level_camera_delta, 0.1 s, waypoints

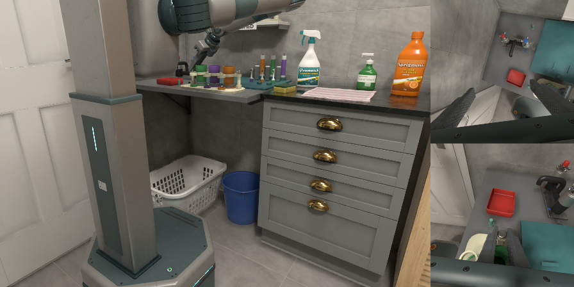R -118 125 1476, -56 71 43, 60 -1 80, 21. L -228 -241 1575, -21 95 24, 95 25 -16, 128. Base. Camera 1093, 0 35 94, 100 1 0

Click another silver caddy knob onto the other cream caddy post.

R500495500499500500479 L500500501 B499500500
